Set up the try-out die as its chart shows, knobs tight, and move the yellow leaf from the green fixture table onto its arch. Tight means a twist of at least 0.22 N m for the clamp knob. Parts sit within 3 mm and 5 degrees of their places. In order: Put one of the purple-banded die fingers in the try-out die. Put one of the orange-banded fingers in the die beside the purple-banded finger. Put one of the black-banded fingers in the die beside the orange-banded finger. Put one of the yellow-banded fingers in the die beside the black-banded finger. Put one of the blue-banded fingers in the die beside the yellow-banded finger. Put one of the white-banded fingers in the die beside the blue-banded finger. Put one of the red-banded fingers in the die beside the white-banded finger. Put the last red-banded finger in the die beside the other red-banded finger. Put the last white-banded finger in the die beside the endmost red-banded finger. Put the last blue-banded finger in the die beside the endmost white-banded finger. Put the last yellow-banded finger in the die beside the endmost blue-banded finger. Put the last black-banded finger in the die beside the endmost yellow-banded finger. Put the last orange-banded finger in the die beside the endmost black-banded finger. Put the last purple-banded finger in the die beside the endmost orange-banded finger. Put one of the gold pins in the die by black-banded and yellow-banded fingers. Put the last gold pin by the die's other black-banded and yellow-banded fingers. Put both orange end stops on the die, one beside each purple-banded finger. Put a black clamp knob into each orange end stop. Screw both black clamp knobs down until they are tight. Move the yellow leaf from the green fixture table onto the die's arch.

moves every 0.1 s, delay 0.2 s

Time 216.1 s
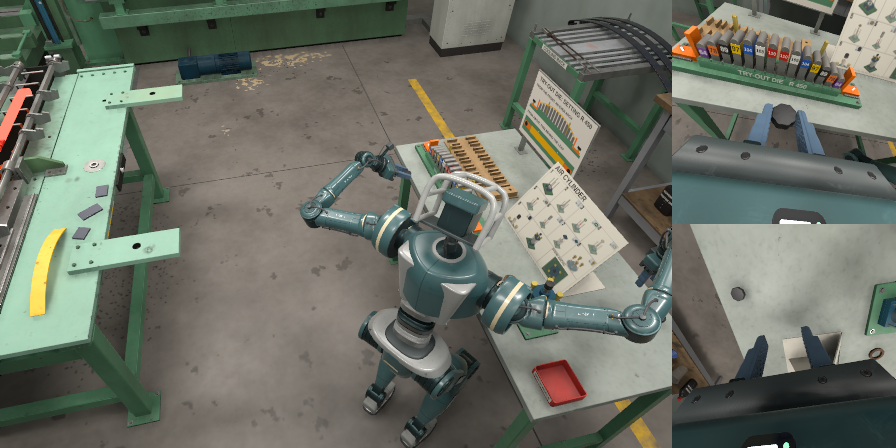C547 R741793459500600500405500470048e696763403 L571805604585549518520500402032e475800542

B499498502
hold
hold
hold
hold
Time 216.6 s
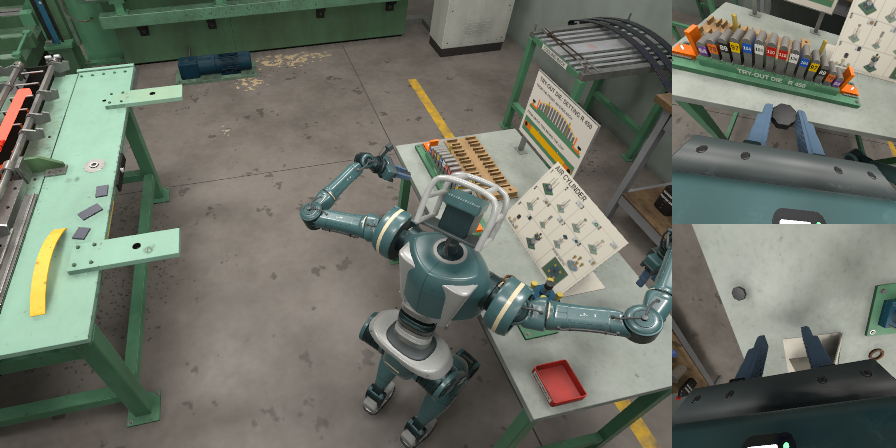C547 R741793459501600500405500469048e697763403 L570805603585549518521500402032e475800539

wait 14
R505504499
R512509498
R522517496500499500500
R531524494
R536529493500499500500
R538532493
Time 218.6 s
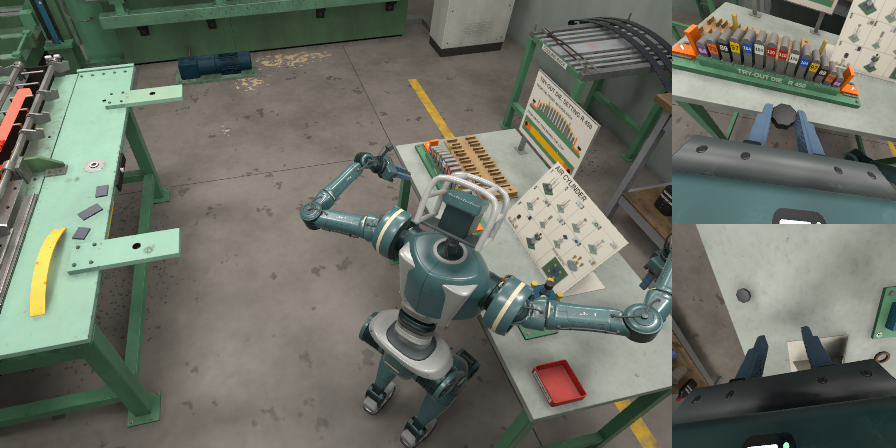C547 R747797458500600500405500469048e698764405 L570805603585549518521500402032e475800539

R536535493500499499500
R532537494500499499500
R525537495500499500500
R518536497500499500500
R510528498500499499500
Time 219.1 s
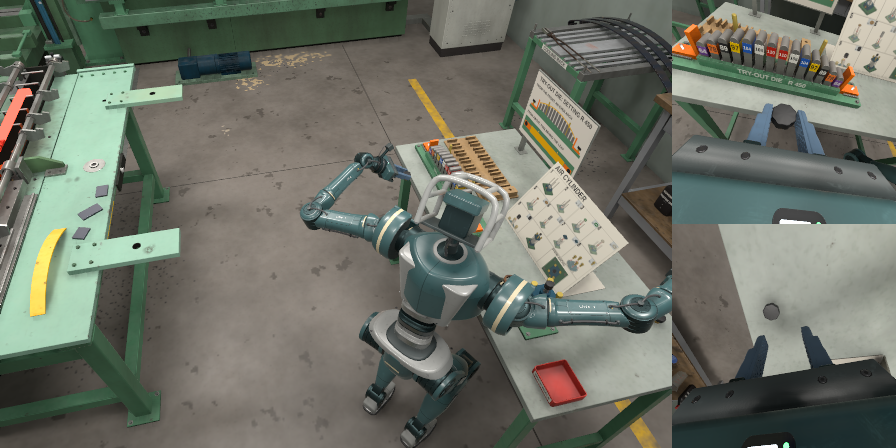C547 R766815455500600500406500467048e702769415 L570805603585549518521500402032e475800539

R504518499
R501509500
hold
hold
hold
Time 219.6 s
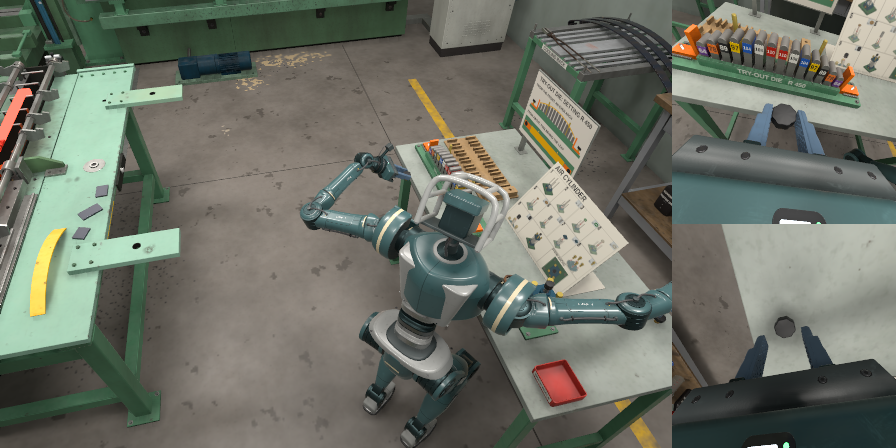C547 R771828454500600500406500466048e703774420 L570805603585549518521500402032e475800539

R499504499
R499509498500499499500
R499516498
R499521499501499499500
R500519500
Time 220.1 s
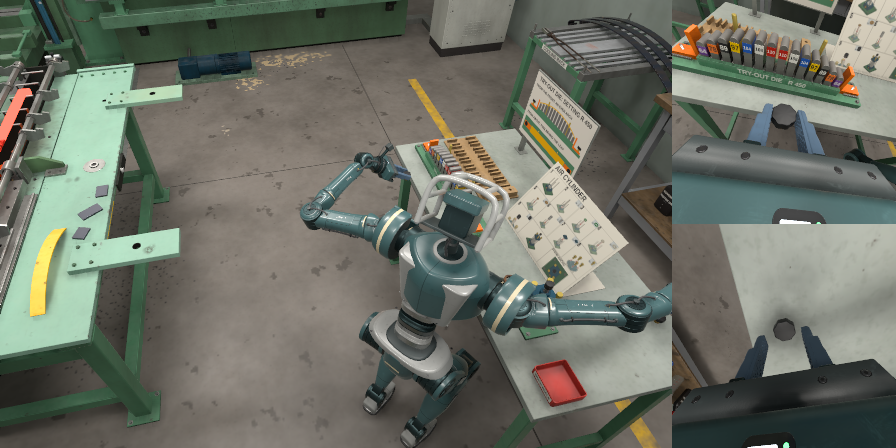C547 R771831453501600500406501465048e703775419 L570805603585549518521500402032e475800539

R500514500
R500507500
hold
hold
R500500500500500500460
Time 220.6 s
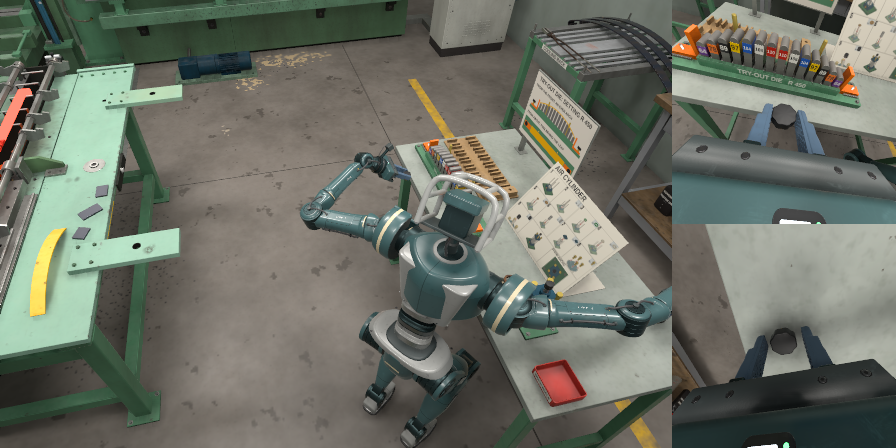C547 R770838453502600501406502465048e703778417 L570805603585549518521500402032e475800539

R500500500500500500460
R500500500500500500460
R500500500500500500467
hold
hold
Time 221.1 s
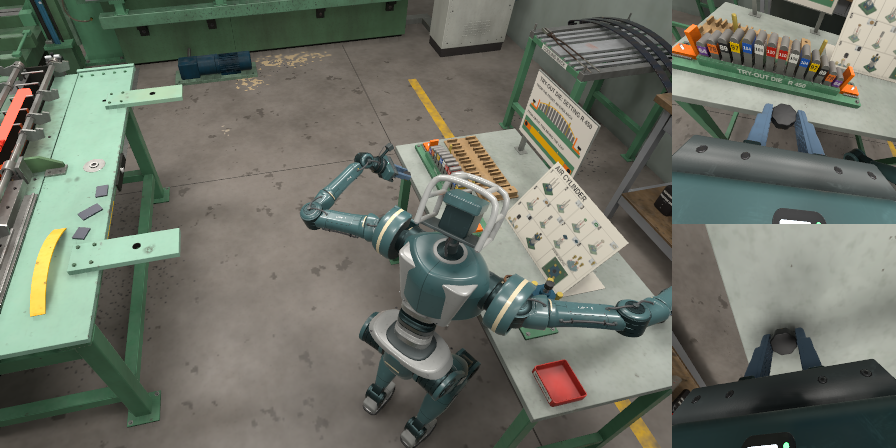C547 R770838453502600501406502465032e703778417 L570805603585549518521500402032e475800539

R500496500
R500489500
R499478500
R497467500
R493462499e497482493
R487464497
R481468496500498500500
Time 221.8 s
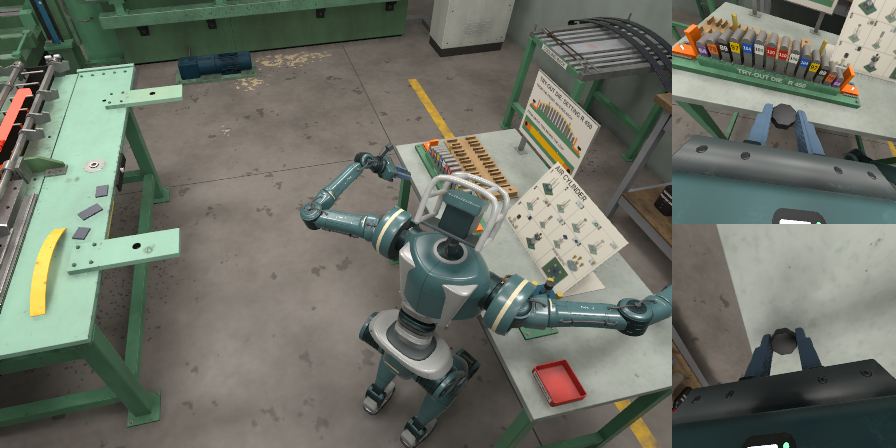C547 R770829453502600501407502465032e703775416 L570805603585549518521500402032e475800539

R475474495500497500500
R468478494500496501500
R462483492500495501500
R456487491500494501500
R450489492500494501500
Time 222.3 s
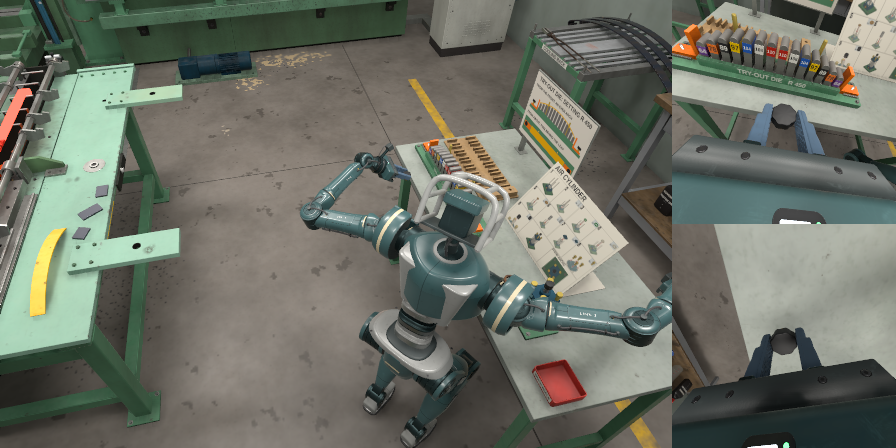C547 R758813451503600501408503461032e699770403 L570805603585549518521500402032e475800539

R448490495500494501500
R447490500500494501500
R447490505500494502500
R447489510500494502500
R448489516500494501500
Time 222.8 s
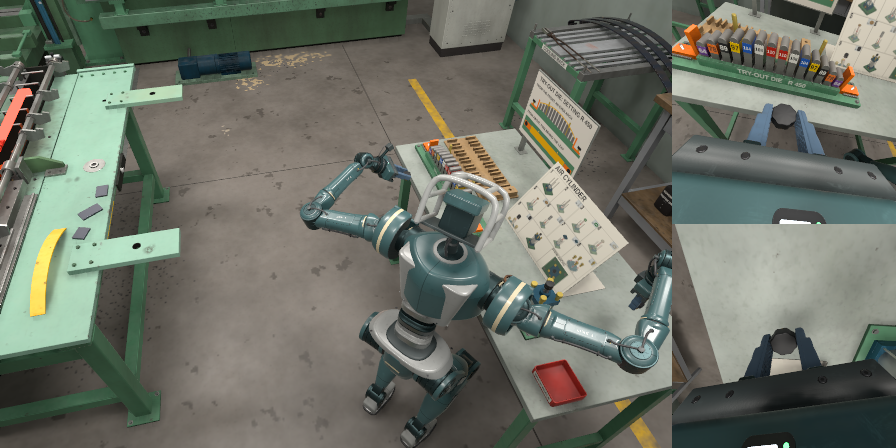C547 R732806447503600501413503451032e692775386 L570805603585549518521500402032e475800539

R450488521500493501500
R452488526500493501500e506486513
R455488531500494501500e508479519
R458488534500494501500e510476526
R461488538500493501500e510472532
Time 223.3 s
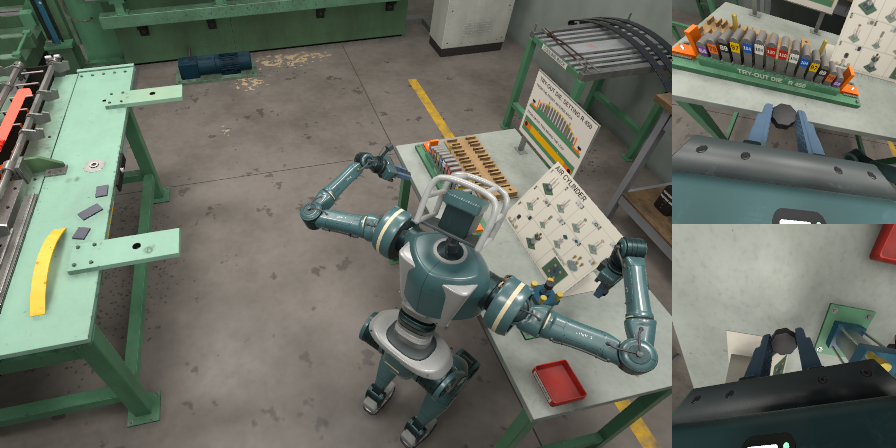C547 R704800456503600501420503441032e692773387 L570805603585549518521500402032e475800539

R465489543500493501500e510470539
R469490547500494501500e508470544
R474491549501494501500e505472547
R479492549501494501500e502476548
R482495548501494501500e500481548
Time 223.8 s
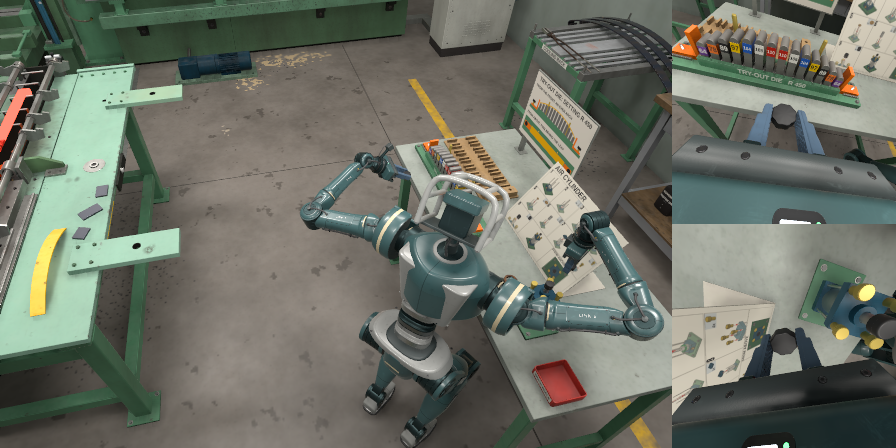C547 R684794477502600501427502432032e697758405 L570805603585549518521500402032e475800539

R485501545501495501500e498487545
R487508539501496501500
R489515532501496500500
R492523524
R495530517500499500500
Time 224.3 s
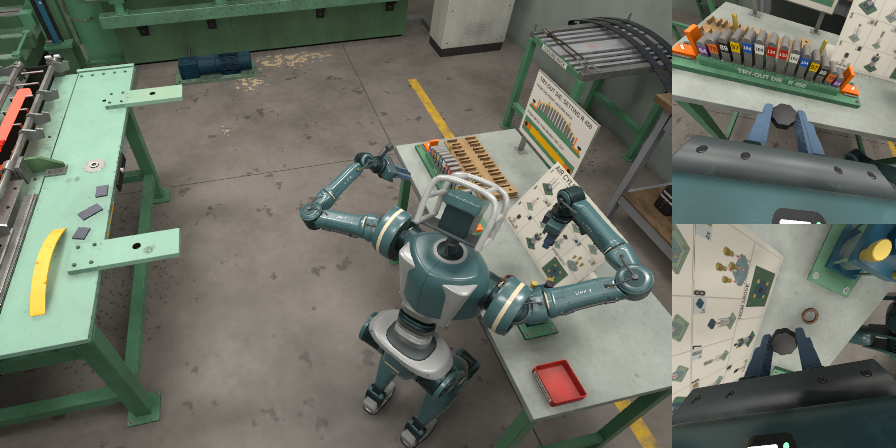C547 R675793501501600501434502425032e697749429 L570805603585549518521500402032e475800539

R497529510
R498523505
R499515501
hold
R500501500
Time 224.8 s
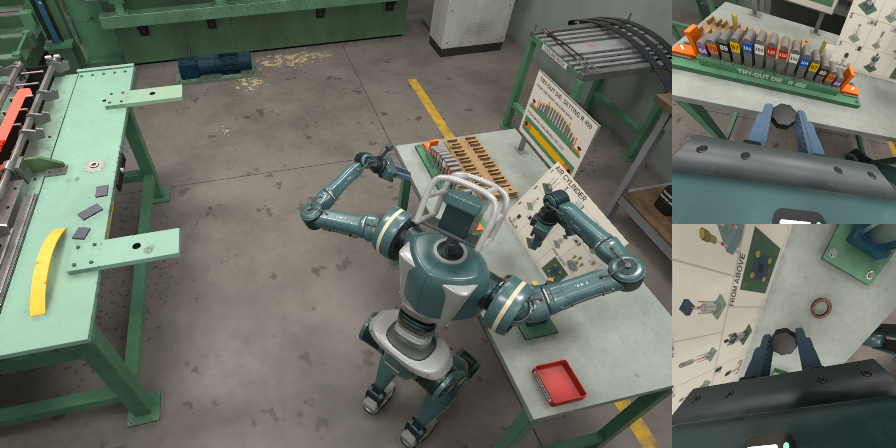C547 R672807509501600501436502423032e698753438 L570805603585549518521500402032e475800539

hold
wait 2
B500503498
B501506496
B501509494
B501511492
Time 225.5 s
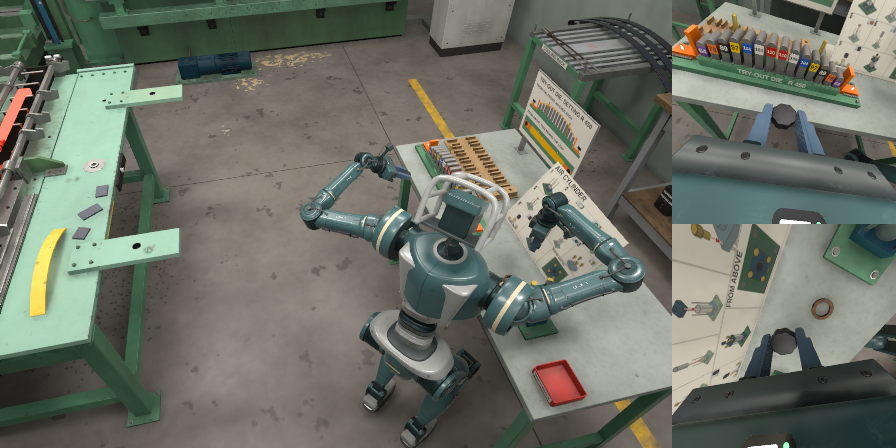C547 R672809509501600502436502423032e698754438 L570805603585549518521500402032e475800540

B501514490
B502517488
B502520486
B502522484
B502524483
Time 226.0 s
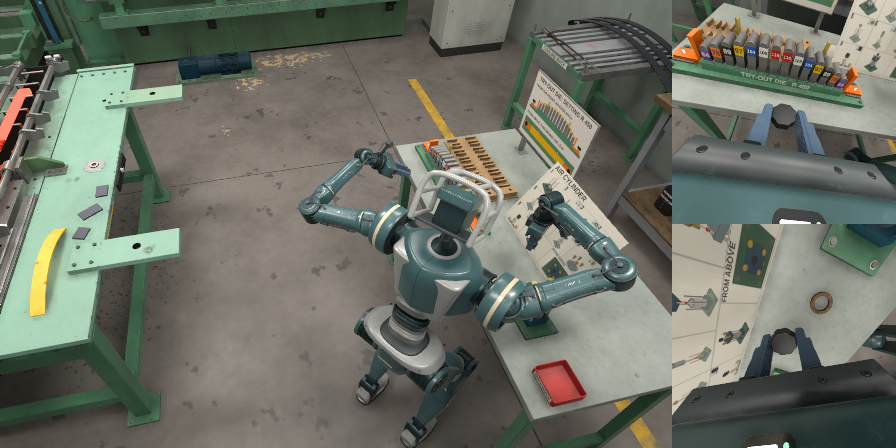C547 R669808511501600502433502426032e693754439 L570805608586549515518500402032e473800548

B503527481
B503529480
B504531478
B504532477
B504534476
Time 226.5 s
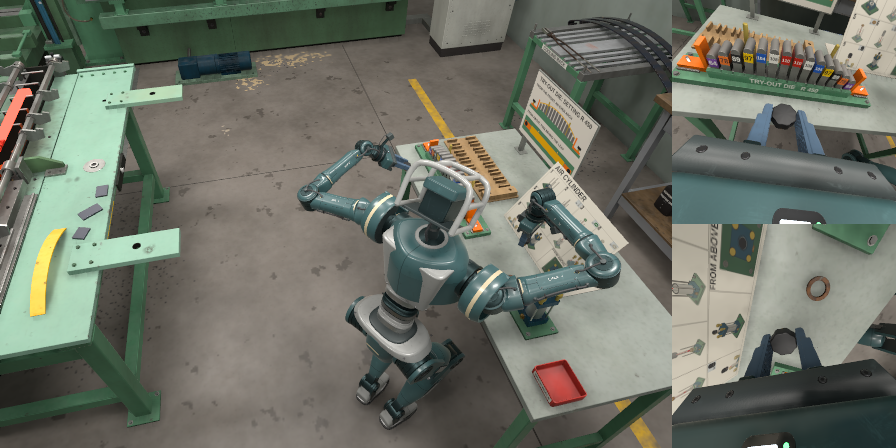C547 R664809515502600501428502430032e682754441 L572805619586549510511500401032e471800566

B503535475
B504536474
B504538474
B505539473
B505539472
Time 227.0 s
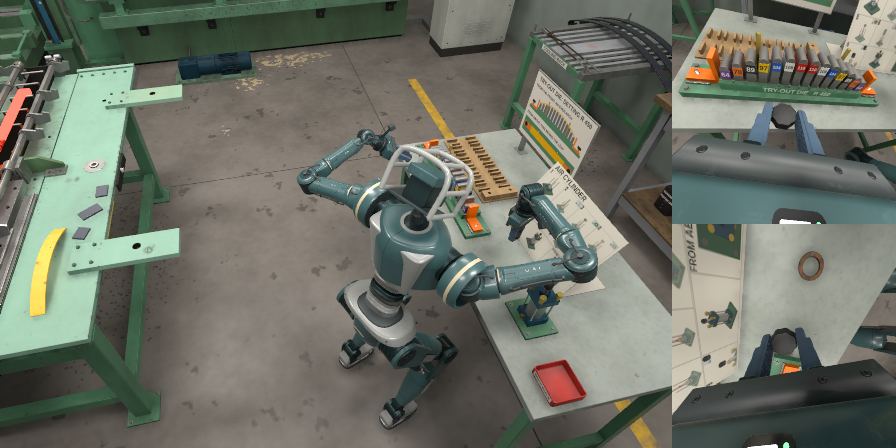C547 R657808521502600501422502437032e668754446 L575805633587549501501500400032e469800590

B504539472
B504539472
B504539472
B505539473
B505539473
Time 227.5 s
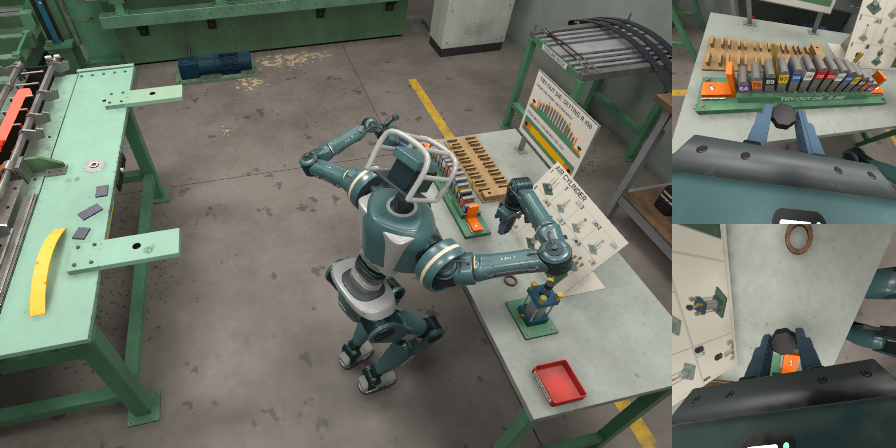C547 R649808529502600501416502446032e653754453 L580805649587549492491500400032e470800617

B504538473
B504536474
B504535475
B504535476
B503533477
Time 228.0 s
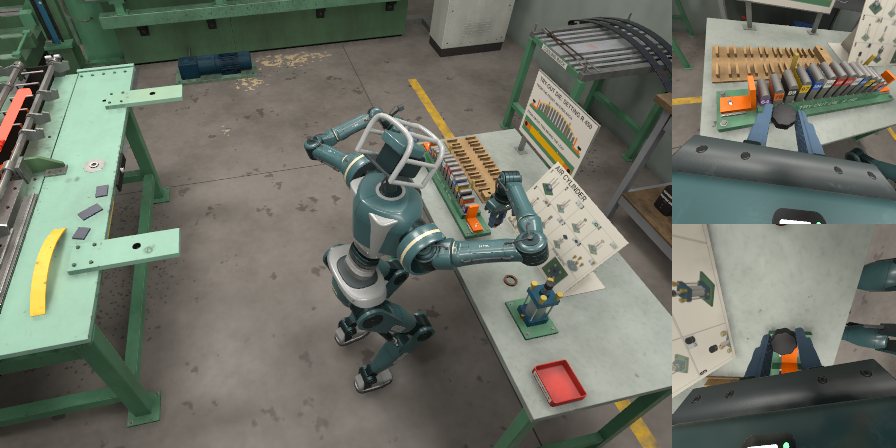C547 R643808538502600501411502455032e639754462 L586805665585549483481500402032e474800643

B503531478
B503529479
B503527481
B503525482
B503522484
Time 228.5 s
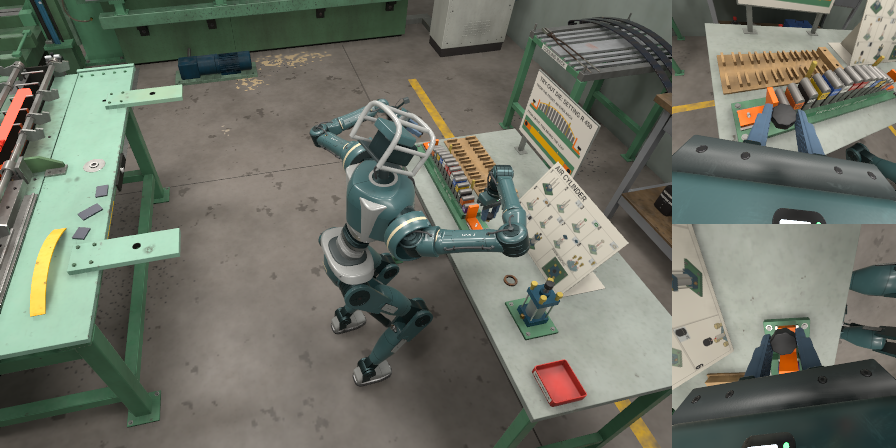C547 R639808545502600501407502463032e628754470 L593805677584549476472500404032e479800665

B502520486
B501518488
B501515490
B501512491
B501509493
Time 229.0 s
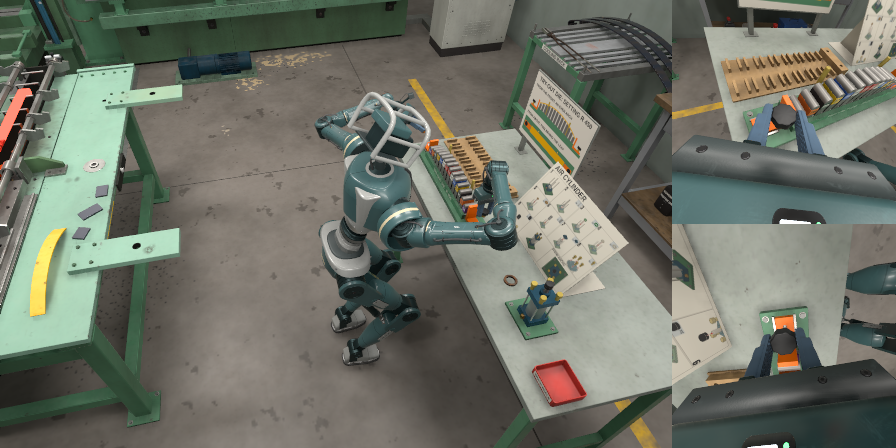C547 R636809551502600500405502468032e621754476 L598805684582549471467500406032e484800680

B501506496
B501503498
hold
hold
hold
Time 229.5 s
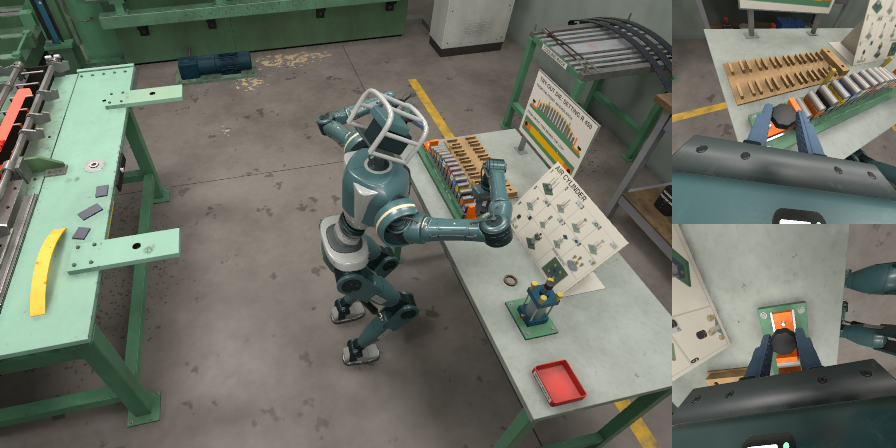C547 R635808553502600500405502470032e618754479 L600805687581549469465500406032e486800685

hold
R501505503 L504505503
R502512505500501500500 L508512506500501500500
R503523505 L509524507
R502530504500501500500 L507533506500501500500
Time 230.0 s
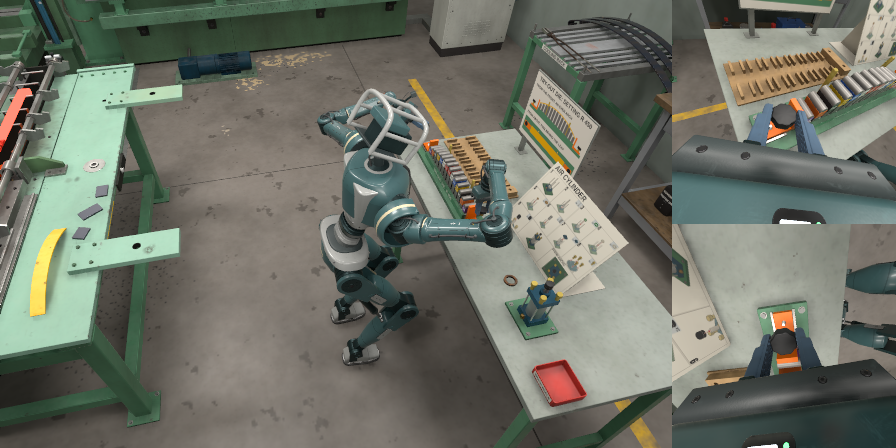C547 R635810553502600501404502470032e619754479 L601806688581549469464500407032e486800685

R500527502500501500500 L504530503500501500500
R500518501500501500500 L502521501
R500508500 L500510500
Le500504499
R500500500
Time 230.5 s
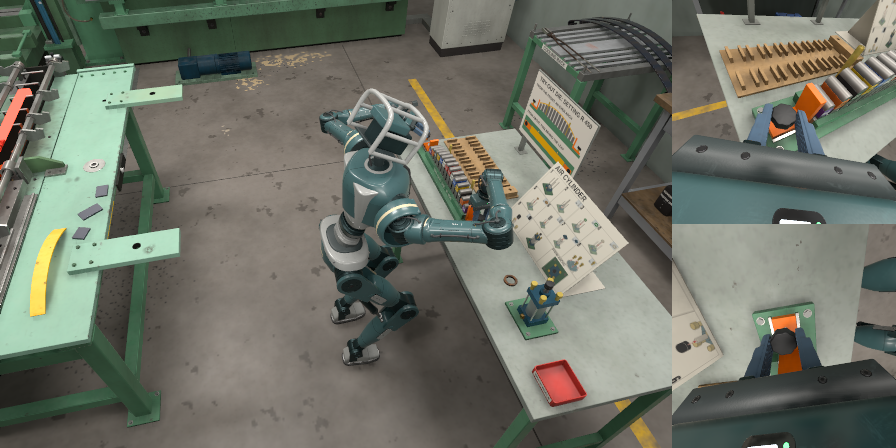C547 R636822555502600500404502472032e621760481 L604820690581549468463500407032e488799687

hold
L500501500
R499503502 L504503499
R499506504 L507505497501501501500
R499508505 L509506496
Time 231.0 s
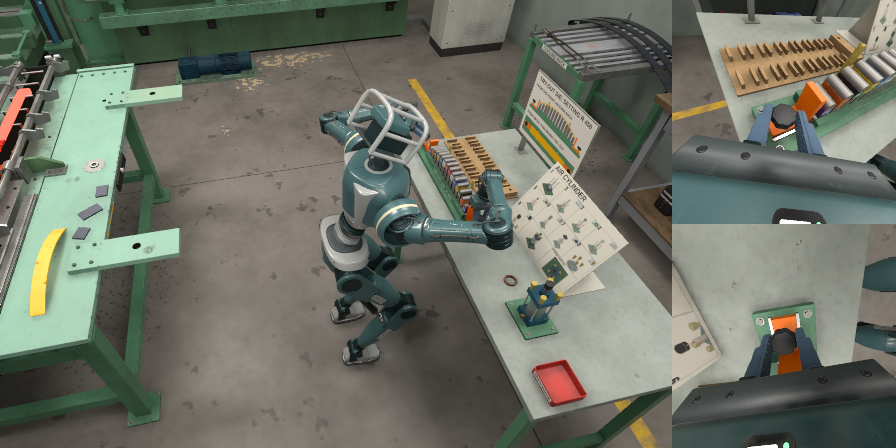C547 R636822555502600500404502472032e622760481 L604820690581549468463500407032e488800686

R499507505 L508505496
R499507503501500500500 L504506498
R500507501 L501507499
R500508499 L500507500
R500507499 L500507500
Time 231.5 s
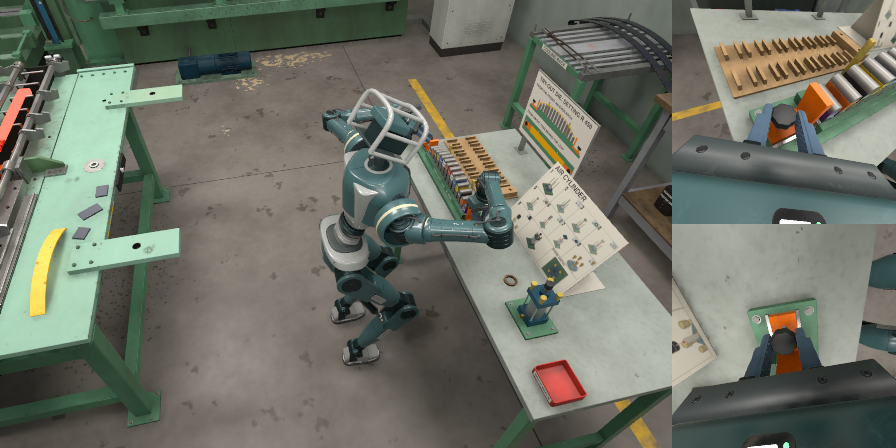C547 R636827557502600501404502472032e623761483 L608823688580550467462501408032e491798688

R500504500 L500505500
hold
hold
L500501500500500501514
hold
hold
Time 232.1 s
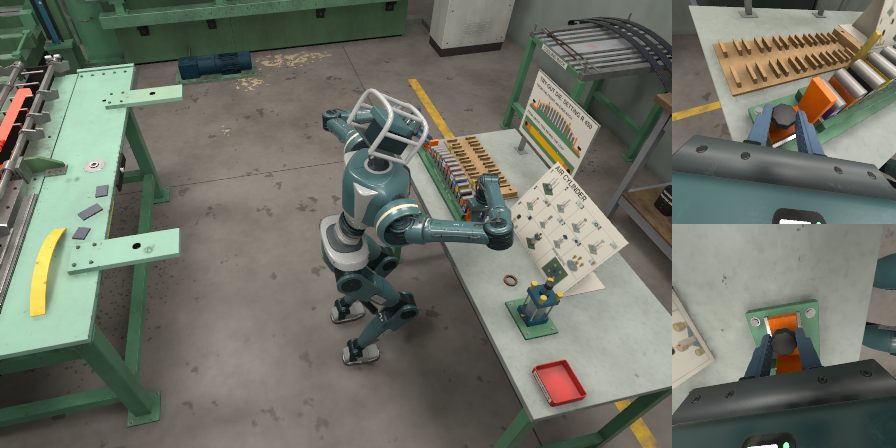C547 R636829557502600501404502472032e623763483 L608825688580550467462501408032e491798688

L500500500
L500500500500497503500
L500501500500493510500
L501501500500490515500
L501501501500490516500
